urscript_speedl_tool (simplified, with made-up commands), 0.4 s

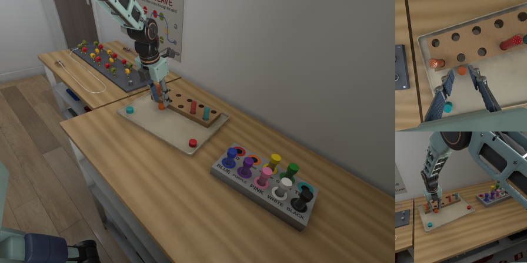R -98 464 720, 15 96 22, 82 1 -57, 43. Base. Camera 517, 7 65 76, 99 -10 0

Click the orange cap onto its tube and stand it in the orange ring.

speedl(in_tool([-0.011, 0.005, 0.048, 0.00, 0.00, 0.00]), a=5)
rq_move(175)
set_base([0.000, 0.000, 0.000])
